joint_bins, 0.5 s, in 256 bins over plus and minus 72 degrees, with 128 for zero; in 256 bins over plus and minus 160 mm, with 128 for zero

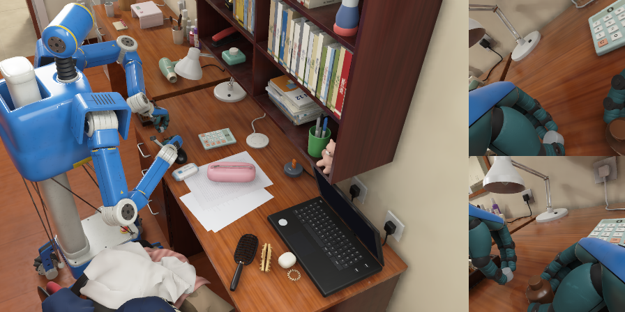R joints -17 39 -19 129 61 -35 33, 381 -82 26, -4 85 -53, 100 6 3, 27, tips 15 26 124, 21 69 125, 4 68 125. L joints 76 30 -93 126 41 -102 131, 406 3 36, 0 0 -100, -95 -30 0, 15, tips 15 -31 124, 21 -61 125, 4 -62 125. Torso joints 539. Camera -346 -1575 1399, 44 60 -66, 81 -59 1

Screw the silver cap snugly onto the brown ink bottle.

128 128 128 128 128 128 128 33 128 128 128 128 128 128 128 128 128 149 106 130 111 166 120 165 0 128 127 127 128 129 128 128 128 128 127
